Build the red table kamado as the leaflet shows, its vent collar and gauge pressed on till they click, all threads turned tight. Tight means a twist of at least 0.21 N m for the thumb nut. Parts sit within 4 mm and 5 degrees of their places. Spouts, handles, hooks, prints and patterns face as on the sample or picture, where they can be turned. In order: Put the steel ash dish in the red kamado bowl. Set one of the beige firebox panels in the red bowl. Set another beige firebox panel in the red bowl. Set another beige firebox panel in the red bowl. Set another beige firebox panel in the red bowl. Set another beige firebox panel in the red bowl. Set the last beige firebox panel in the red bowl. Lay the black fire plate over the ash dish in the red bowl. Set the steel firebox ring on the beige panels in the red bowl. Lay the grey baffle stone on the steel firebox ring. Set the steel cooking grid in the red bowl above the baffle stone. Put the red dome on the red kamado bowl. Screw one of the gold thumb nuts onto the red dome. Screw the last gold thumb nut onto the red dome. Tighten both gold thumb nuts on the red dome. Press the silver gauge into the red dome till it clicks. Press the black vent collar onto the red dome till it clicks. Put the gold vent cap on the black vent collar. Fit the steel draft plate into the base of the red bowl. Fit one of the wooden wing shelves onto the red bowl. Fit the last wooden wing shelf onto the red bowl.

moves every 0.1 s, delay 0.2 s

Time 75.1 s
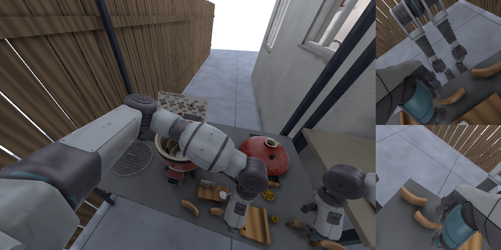C541 R622653282510595531471533410032t521532653i534584655m509584654e666530213 L544652292510595531528468590031t521468653i534416654m509416654e456567351 E516541

L496505501
L492510503500501500500
L489515504
L489518504
L492519503
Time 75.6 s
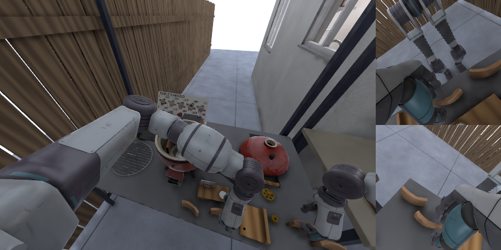C541 R622654282510595531471533410032t521532653i534584655m509584654e666530213 L542655293510595531529468590031t521468653i534416654m509416654e455568350 E516541

L497517501501501500500
L500515500
L500513499500500500500
L500508500
hold
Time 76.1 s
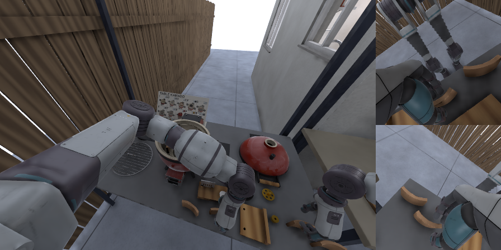C541 R622653282510595531471533410032t521532653i534584655m509584654e666530213 L539664294510594531530467590031t521468653i534416654m509416654e452573349 E516541

hold
Lt500499500i500501500m500501500
Lt500496500i500504500m500505500
hold
Lt500496500i500504500m500505500
Lt500497500i500504500m500505500
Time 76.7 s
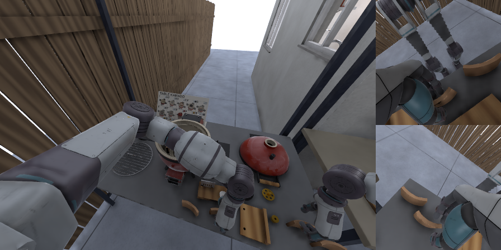C541 R622653282510595531471533410032t521532653i534584655m509584654e666530213 L540665294510594531530467590029t521467653i534418654m509418654e452574349 E516541

Lt500497500i500504500m500505500
Lt500497500i500504500m500505500
Lt500497500i500504500m500505500
Lt500496500i500504500m501500500
Lt500501500i500502500m500499500
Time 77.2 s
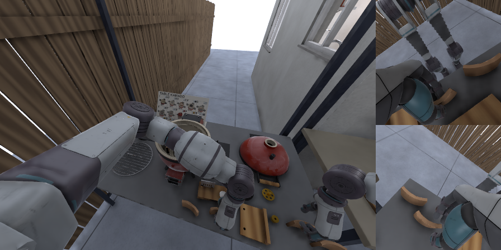C541 R622653282510595531471533410032t521532653i534584655m509584654e666530213 L539665294510594531530467590016t522461653i534424654m509425655e452574349 E516541

Lt500495498i499502499m500504498
Lt501488496i499505498m499507497
Lt501491498i499503499m500505498
Lt501491498i499504499m500505498
Lt501491498
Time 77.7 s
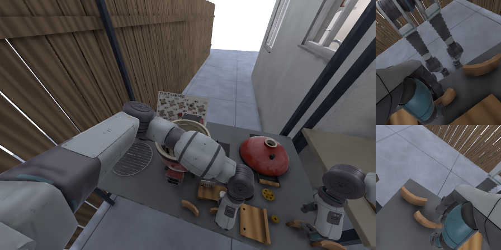C541 R622653282510595531471533410032t521532653i534584655m509584654e666530213 L539665294510595531530467590011t522459652i533426654m509428654e452574349 E516541

Lt501490497i499506498m499506498
Lt501489497m499507498
L500499500
L500492500
L500483501500499500500t501488497i500507498m499507497e500488504
L498472504500495500500e494482506
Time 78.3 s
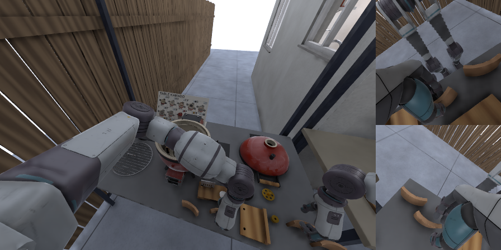C541 R622653282510595531471533410032t521532653i534584655m509584654e666530213 L539665293510595531530467590010t522458652i533427654m509428655e452574349 E516541

L495466507501490500500t501487496m500508496e487480505
L492467510501485500500t501486495i498508497m500509495e480482504
L491470512501482500500e477484503
L490474513500481500500t501486496m499509496e476486502
L491473514501481500500
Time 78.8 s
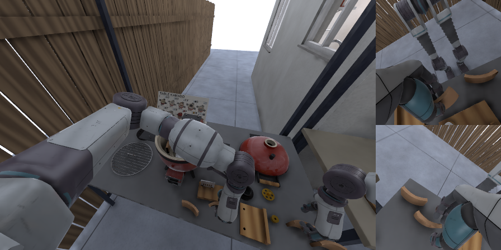C541 R622653282510595531471533410032t521532653i534584655m509584654e666530213 L537649297505594533514466593009t522457652i533427654m509429654e446565351 E516541

L491473513501481500500
L490473513501482500500
L490473513501482501500
L490474514501481501500
L491473514501481500500
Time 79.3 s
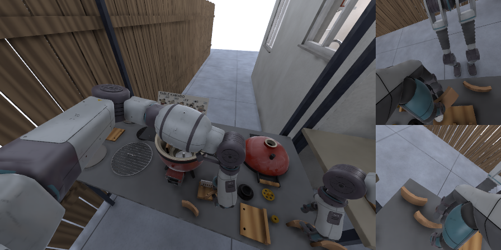C541 R622653282510595531471533410032t521532653i534584655m509584654e666530213 L531635304493594534481465592009t522457652i533427654m509429655e433557352 E516541

L491473514500481500500e478482498
L491473514500481501500e480480498
L490473514501481501500
L490473514501482501500
L490474514501482501500
